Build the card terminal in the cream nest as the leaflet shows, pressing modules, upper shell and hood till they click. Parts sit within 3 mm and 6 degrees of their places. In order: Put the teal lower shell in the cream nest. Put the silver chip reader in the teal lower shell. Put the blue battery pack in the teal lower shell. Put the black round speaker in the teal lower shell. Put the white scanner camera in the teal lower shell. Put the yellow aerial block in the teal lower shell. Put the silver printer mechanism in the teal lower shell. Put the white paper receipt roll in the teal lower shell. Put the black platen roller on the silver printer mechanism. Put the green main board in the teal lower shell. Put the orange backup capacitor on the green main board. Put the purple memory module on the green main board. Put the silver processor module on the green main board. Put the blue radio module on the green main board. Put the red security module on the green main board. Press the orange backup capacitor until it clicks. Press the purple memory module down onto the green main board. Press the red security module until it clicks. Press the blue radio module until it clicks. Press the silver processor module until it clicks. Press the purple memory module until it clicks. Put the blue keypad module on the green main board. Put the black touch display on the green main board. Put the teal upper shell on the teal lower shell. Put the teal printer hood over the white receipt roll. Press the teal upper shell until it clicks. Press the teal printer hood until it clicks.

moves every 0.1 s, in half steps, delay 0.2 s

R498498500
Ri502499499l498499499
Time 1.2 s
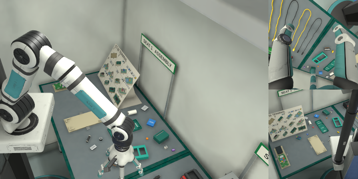C540 R501728395500600500491500600158t500410647i585472647m553573647r447573647l415472647e423607424

Ri510497495l490497495
Ri519494489l481494489
Ri518494489l482494489
Ri516495489l484495489
Ri512496491l488496491
hold
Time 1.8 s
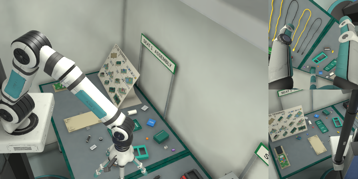C540 R501727395500600500491500600158t500410647i603466637m553573647r447573647l397466637e423607424

hold
hold
R496504499
R496516499e500518500
R498532500e500536500
R498544500e502544500
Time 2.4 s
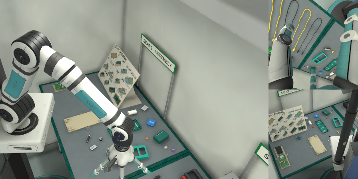C540 R501728395500600500491500600158t500410647i613463629m553573647r447573647l387463629e423607424

R498548500e504544499
R498544500e502542498
R498538500e500540500
R498532500e496538501
R498520500e494532503
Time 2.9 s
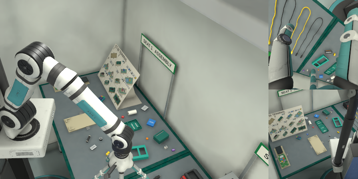C540 R501740395500600500491500600158t500410647i613463629m553573647r447573647l387463629e424618424

hold
hold
hold
hold
hold
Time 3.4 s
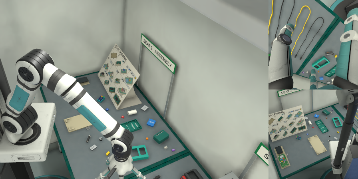C540 R501744395500600500491500600158t500410647i613463629m553573647r447573647l387463629e422624424

R498504514500498500500t500503500m498498500r502498500
R498508532500496500500t500507500m496495500r504495500
R501516557500494500500t500510500m495492500r505492500
R502522579500492500500t500510500m494492500r506492500
R500526593500492500500t500509500m494492500r506492500
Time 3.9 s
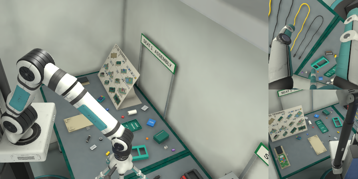C540 R501746399500600500490500599157t500414647i613463629m551570647r449570647l387463629e423624425

R501528599500490498500t500507500m494492500r506492500
R501528601502490498500t500505500m494491500r506491500
R501528601502490500500t500505500m494491500r506491500
R503530601500488500500t500506500m498497500r502497500
R503530601500488500500t500507500m498497500r502497500
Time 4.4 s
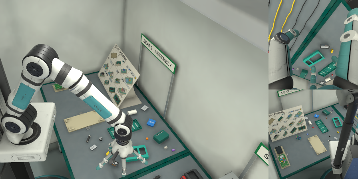C540 R502753424500600500481500598127t500427647i613463629m541557647r459557647l387463629e425624433

R501528601502490500500t500503500m500500499r500500499
R501528601502490498500t500508500i498501501m493490499r507490499l502501501
R503530601502490498500t500498500i500501500m499500500r501500500l500501500
R503528599502490500500t500500499i501500499m499500500r501500500l499500499
R503528599502490500500t500503499i501499499m499498500r501498500l499499499
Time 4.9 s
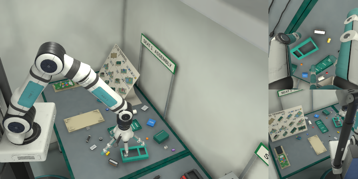C540 R503762453500600499471501596111t500435647i612463630m537551646r463551646l388463630e431627443

R503528601502490500500t500503500m501500500r499500500
R501528599502488500500
R501528599502488498500
R503530597502490498500
R504530593502490500500m500501500r500501500
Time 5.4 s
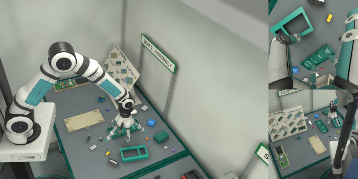C540 R504770481499600499462500592106t500438647i613463629m536549647r464549647l387463629e438634457

R502530579502492500500
R500528561500494498500
R499524538
R500518518502498500500
R499508506
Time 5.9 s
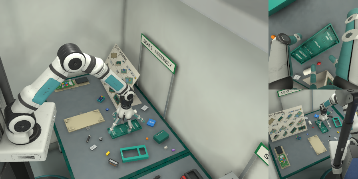C540 R504779505500600499454501589108t500438647i613463629m536550647r464550647l387463629e443643470

hold
hold
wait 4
R497496496
hold
hold
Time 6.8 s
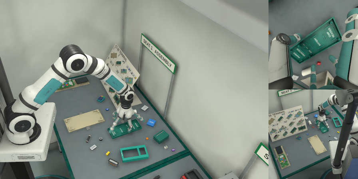C540 R504782508500600500453500588108t500438647i613463629m536550647r464550647l387463629e444645471

hold
R500510498
R502522498
R502524498
R500518500
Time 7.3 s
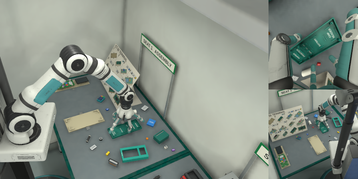C540 R504783507500600500453500588108t500438647i613463629m536550647r464550647l387463629e444645471

R498516500
R498516498
R498512498
R498508498
R498504498
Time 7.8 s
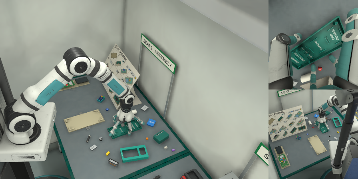C540 R505788507500600500453500588108t500438647i613463629m536550647r464550647l387463629e447649473

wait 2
Rt500501500m499499500r501499500
Rt500505500m497496500r503496500
Rt500508500m495493500r505493500
Rt500510500m494491500r506491500
Rt500511500m494491500r506491500
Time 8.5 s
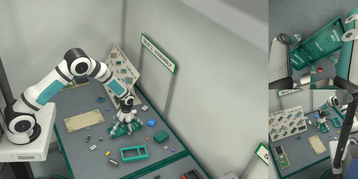C540 R505790507500600500453500588103t500441647i613463629m535548647r465548647l387463629e447650473

Rt500503500m499498500r502498500
Rt500505499i496502504m498496499r502496499l504502504
Rt500509498i494502505m495493499r504494499l506502505
Rt500510498i494502505r504493499l506502505
Rt500512498i494502505m494491499r506491499l506502505
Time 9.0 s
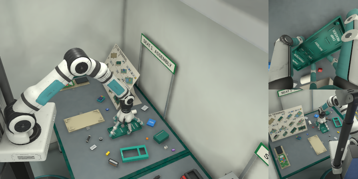C540 R505790507500600500453500588088t500448647i611464631m531542647r470542647l389464631e447650473

Ri494502505l506502505
Ri494502504l506502504
Ri494502504l506502504
Ri494502504m495491498r504492498l506502504
Ri494502504r504491498l506502504
hold
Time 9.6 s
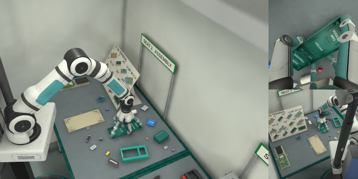C540 R505790507500600500453500588086t500448647i602467638m530542647r471542647l397467637e447650473

Ri494502504m496491498l506502504
hold
R498496500
R498488500
R494476499i494502504l506502504
R478466501
R459460507
R434466511
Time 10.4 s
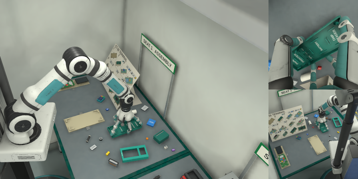C540 R504787508500600500453500588086t500448647i601467639m530541647r471541647l397467637e446648473

R413476517i494502504r503491498
R403486519
R403492519
R403498519
R401498519
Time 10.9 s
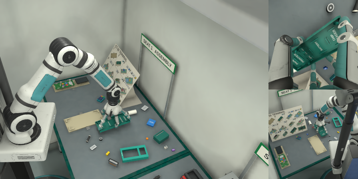C540 R485780511500600500453500588086t500448647i600467639m530541647r470541646l397467637e434638473

R401498519
R403498519
R405500518m497491499r503491499
R409502516
R424506514
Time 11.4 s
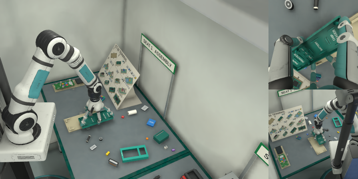C540 R456780518500600500453500588086t500448647i600467639m530541647r470541646l397467637e421632476

R440510510
R463512505
R480512501
R490506501
hold
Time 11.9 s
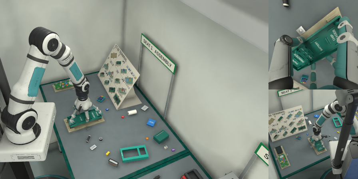C540 R440783521500600500453500588086t500448647i600467639m530541647r470541647l397467637e414630480

R500498498
hold
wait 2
R500500500m497490498r502490498
R502502500498498500500
R502502500
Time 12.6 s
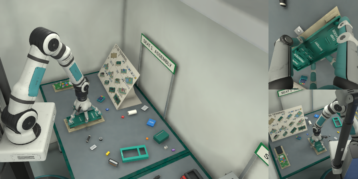C540 R439784521500600500453500588086t500448647i600467639m530541647r470541647l397467637e414631480

R500502500
R498504498
R498504498
R498506498
R498510498
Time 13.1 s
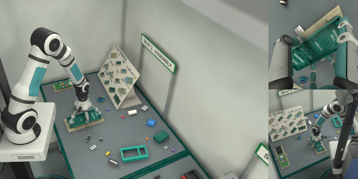C540 R439785521500600499453501588086t500448647i600467640m530541647r470541646l397466637e414632482

R498510498
R498508498
Rm498490498r502491499l506502504
hold
hold
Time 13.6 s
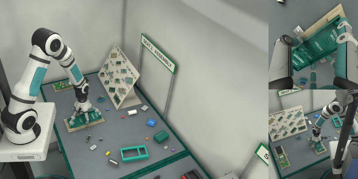C540 R439787521501600499453501588086t500448647i599468640m530541647r470541646l396466636e415633483

R501498496500500502500
R501492496
R498488498
R498486498
Rl506502504
R500496498
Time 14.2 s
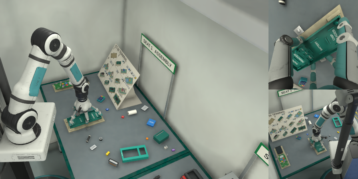C540 R439786521500600499453501588086t500448647i599468640m530541647r470541646l397466637e414632482

hold
hold
R498500498498502502500
R498502500
R498508500
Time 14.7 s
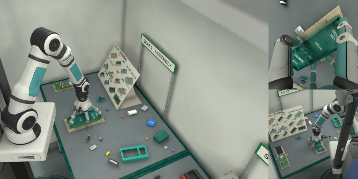C540 R439785521500600499453501588086t500448647i599468640m530541647r470541646l397466637e414632482

R498510498
R498508498
R498506498
hold
hold
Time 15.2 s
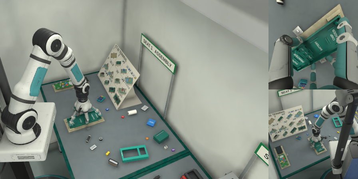C540 R439788521499600498453502588086t500448647i599468640m530541647r470541646l397466637e415633483

hold
Rt500509498i497501502m498493499r501493499l504502503
Rt500503500i499500501m499498500r500498500l502501501
Rt500499500i499500500m500501500r500501500l501500500
Ri499500500m501501500l501500500
Ri501500500r499501500l500500501
Rt500499500i500500501m501501500l501500501
Rt500497500m502502500r497502500l501500501
Ri499500500r498502500l500500499
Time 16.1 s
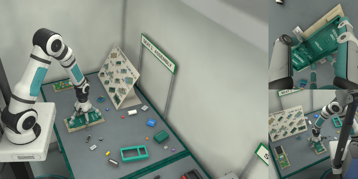C540 R439788521499600498453502588089t500446647i600467639m531542647r470542646l396466636e415634484

Ri498501501l501500500
Rt500500499
Rt500501500
Ri501500499l502501502
R500498500
R500488500
R500474498i502499498
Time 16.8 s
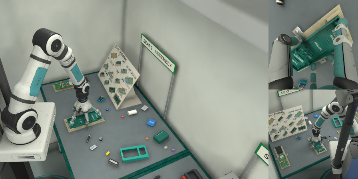C540 R439788521499600497453502588094t500444647i598468641m532544647r468544646l396466636e415634484

R503456494i505498496l499500500
R511442491500504500500l495498496
R539452477500512500500i512496491m500501500l493498494
R567472464500518500500l493498494
R574498461500520502500r499501500l494498495
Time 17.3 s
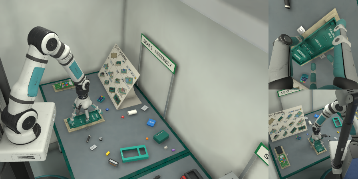C540 R440779520499600498454502589094t500444647i596469642m532544647r468544646l396466637e412629477

R561514466500518502500i512496490
R541516477500512500500l497499498
R524512485500506498500
R511504491500504498500i503499497
hold
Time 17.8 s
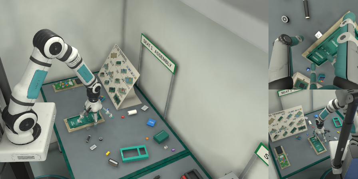C540 R457778512497600498469501595095t500444647i609464632m532545647r467545646l388464630e420630473

R498498498i501500499
hold
Ri503499497 B500500501
B500504509
B500511523
B499519539
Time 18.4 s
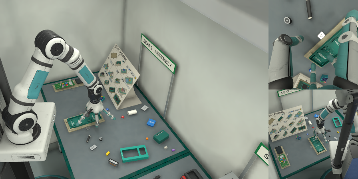C540 R458779512498600498470501596095t500444647i611464631m532545647r467545646l387463629e421630473

B499526552
B499530562
B498532566
B498532566
B498529562
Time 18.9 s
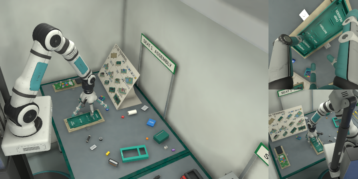C540 R443779535498600498456501590095t500444647i612464630m532545647r467545646l387463629e413630492

B498525554
B499519541
R501498496500500500500 B500512526
hold
hold
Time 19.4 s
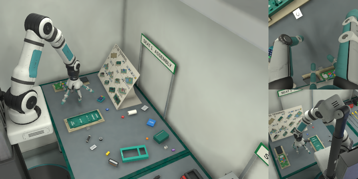C540 R417779563499600497437501578095t500444647i612464630m532545647r467545646l387463629e397630514

hold
hold
hold
R511498491500504500500t500502499i501500499m499498500r501498500
R529498482500508500500t500506499m497495500r503496500
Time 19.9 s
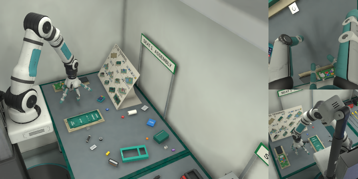C540 R415779564499600497436501577095t500444647i612464630m532545647r467545646l387463629e396630515

R550498470500512500500t500509500m495493500r505493500
R570498461500516500500t500511500i502499498m494491500r507491500
R583498454500520500500t500511500m493491500r507491500
R589498451500524500500t500505499i502499498m497496499r503497499
R591498449500524500500t500520493i499500501m489485494r510486495l503501503
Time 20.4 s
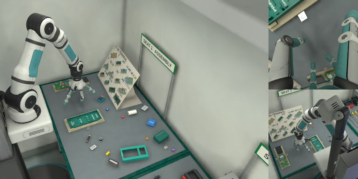C540 R426779559498600497443501582079t500453647i611464631m528538647r472539646l387463629e401630513

R590498447500522500500t500502500i501500499m499498500r501499500l501500500
R589498449500522500500t500501500m499498500r501499500
R591498449500524500500t500493504m503504503r498503503l499499498
R591500449498524500500i502499498l496499496
R591498449498522500500t500498501r500500501l496499496
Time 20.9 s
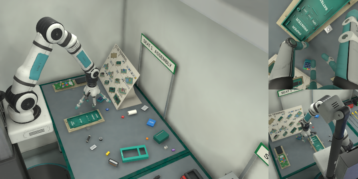C540 R451779546497600498463500593057t500464645i611464631m521529645r478531645l390464632e414632506

R589498449500522500500
R589498449500524500500
R591498451500524498500
R594498458500524498500
R597498468500524500500
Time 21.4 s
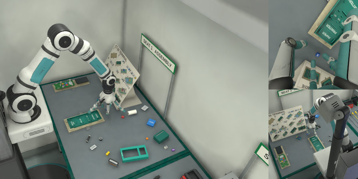C540 R477779533495600499484500599061t500461647i613463629m523531647r477531647l391465633e426637500

R599498481500524500500
R601500495500522500500
R601500511500520500500
R597498527500520500500
R594498537500520498500
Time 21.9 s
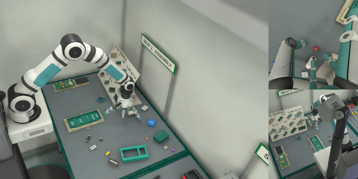C540 R504779527494600500507500600061t500461647i613463629m523531647r477531647l391465633e440647496

R591498546500518498500
R584498553500518498500
R562498567502518498500
R538498576502514498500
R517506571500510498500
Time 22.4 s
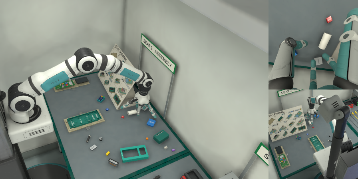C540 R530779538494600501525501597061t500461647i613463629m523531647r477531647l391465633e452668501

R505516555500506498500
R505518535
R508514517
R505508507
hold
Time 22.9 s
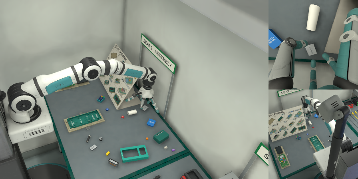C540 R536782555494600501533501594061t500461647i613463629m523531647r477531647l391465633e454685509

hold
hold
hold
hold
R499510496502500500500
R499522494
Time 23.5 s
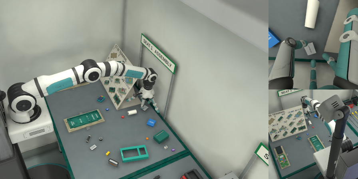C540 R536784556494600502533500594061t500461647i613463629m523531647r477531647l391465633e454687510

R499522494
R498514498
R498510498
R498508498
R498504498
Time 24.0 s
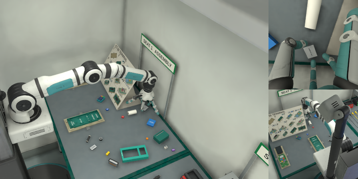C540 R536788556494600503533500594061t500461647i613463629m523531647r477531647l391465633e455690510

hold
hold
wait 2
Rt500503500m497497500r502497500
Rt500507500m495494500r504494500
Rt500510500m494492500r506492500
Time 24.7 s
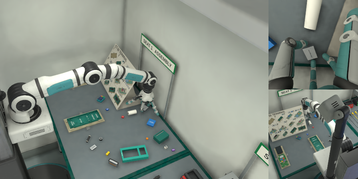C540 R536790556494600503533500594061t500461647i613463629m523531647r477531647l391465633e455691510

Rt500505500m497495500r503496500
Rt500505500m497495500r503495500
Rt500502499m499498499r501497499
Rt500505498i497501502m497497498r503495498l499500499
Rt500505497i494502505r503495497l502501502
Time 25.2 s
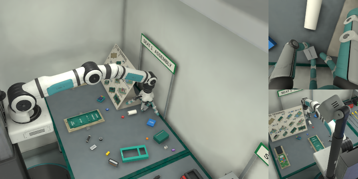C540 R536790556494600503533499594044t500469647i613463629m517523647r482526647l391465633e455691510

Rt500507498i493502506m498497499r504494498l504501503
Rt500506498i495502504l504501503
Rr503493498
Rl505502503
Ri501500499r503492497l505502503
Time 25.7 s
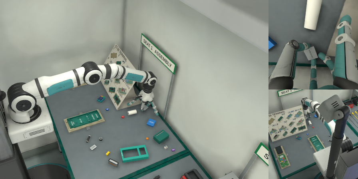C540 R536790556494600503533499594040t500471646i602467639m514520645r483526647l396466637e455691510

Rl505502503
Rl506502503
hold
hold
R498496498l502501502
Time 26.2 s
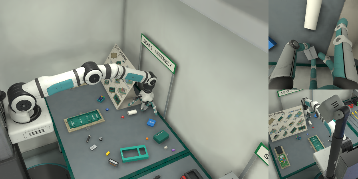C540 R536790556494600503533499594040t500471646i598468641m514519645r483526647l404469641e455691510

R498490498
R498484498
R497476490
R497466477
R496460467
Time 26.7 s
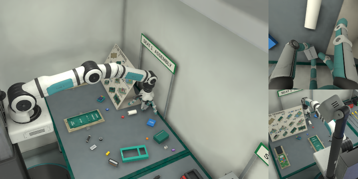C540 R536788556494600503533499594040t500471646i598469642m514519645r483526647l406470643e455690510

R493466461
R495476463
R496484471500500502500
R498492484
R499496492
